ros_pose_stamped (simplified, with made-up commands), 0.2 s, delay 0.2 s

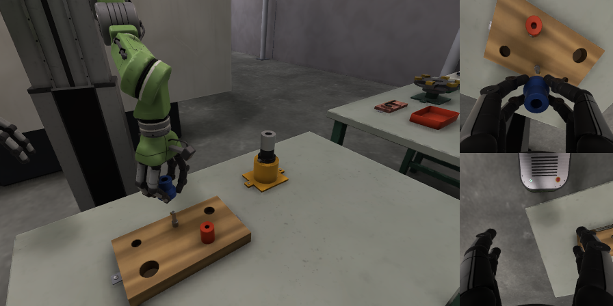R 380 -80 239, 0 0 -100, 0 100 0, 126, tips 18 -74 147, 18 74 147, -18 74 147, -18 -74 147. L 466 260 138, 0 -1 -100, 65 -76 1, 22, tips 19 19 146, 18 -19 146, -18 -19 146, -18 20 146. Base. Camera 932 268 497, -82 26 -51, 30 95 -1
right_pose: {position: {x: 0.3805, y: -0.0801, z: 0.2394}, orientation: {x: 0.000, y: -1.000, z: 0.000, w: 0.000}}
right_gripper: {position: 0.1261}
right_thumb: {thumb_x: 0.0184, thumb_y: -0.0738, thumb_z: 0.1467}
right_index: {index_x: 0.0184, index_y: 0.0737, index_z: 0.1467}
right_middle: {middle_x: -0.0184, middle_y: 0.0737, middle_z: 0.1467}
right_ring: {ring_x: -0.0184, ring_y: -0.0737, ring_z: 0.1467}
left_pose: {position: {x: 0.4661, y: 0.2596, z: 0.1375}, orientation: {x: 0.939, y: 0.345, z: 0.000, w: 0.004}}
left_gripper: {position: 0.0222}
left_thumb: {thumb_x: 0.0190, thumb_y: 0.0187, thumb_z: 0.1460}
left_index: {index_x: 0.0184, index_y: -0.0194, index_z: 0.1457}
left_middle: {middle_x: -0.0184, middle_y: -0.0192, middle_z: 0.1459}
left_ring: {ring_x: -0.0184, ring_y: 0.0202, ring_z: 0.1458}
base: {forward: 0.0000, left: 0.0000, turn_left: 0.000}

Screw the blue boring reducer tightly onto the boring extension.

right_pose: {position: {x: 0.3805, y: -0.0802, z: 0.2394}, orientation: {x: 0.000, y: -1.000, z: 0.000, w: 0.001}}
left_pose: {position: {x: 0.4257, y: 0.3560, z: 0.1691}, orientation: {x: 0.868, y: 0.496, z: -0.001, w: -0.002}}
left_gripper: {position: 0.0074}
left_thumb: {thumb_x: 0.0186, thumb_y: 0.0048, thumb_z: 0.1406}
left_index: {index_x: 0.0184, index_y: -0.0004, index_z: 0.1385}
left_middle: {middle_x: -0.0184, middle_y: 0.0009, middle_z: 0.1386}
left_ring: {ring_x: -0.0184, ring_y: 0.0012, ring_z: 0.1384}
base: {forward: 0.0002, left: -0.0001, turn_left: 0.000}
